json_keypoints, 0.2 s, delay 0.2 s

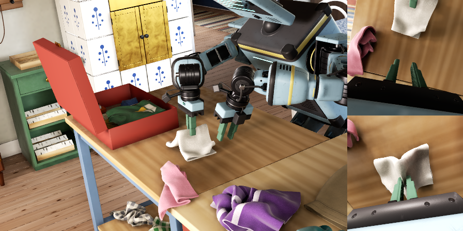R 589 63 69, 8 -1 -100, -11 -99 0, 9. L 573 248 109, 16 -34 -93, -99 1 -17, 30. Base. Camera 1390 1459 791, -43 -82 -38, -86 51 -11
{"right": {"points": [579.7, 64.2, 188.3, 590.5, 77.7, 68.7, 587.4, 49.2, 68.7]}, "left": {"points": [554.1, 289.2, 219.8, 548.5, 248.7, 104.3, 597.4, 248.2, 112.8]}, "base": [0.0, 0.0, 0.000]}

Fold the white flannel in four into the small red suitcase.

{"right": {"points": [573.6, 56.2, 223.9, 582.1, 66.9, 104.1, 580.0, 42.8, 104.2]}, "left": {"points": [554.2, 289.3, 219.5, 548.7, 248.7, 104.0, 597.6, 248.3, 112.5]}, "base": [-0.1, -0.2, 0.000]}
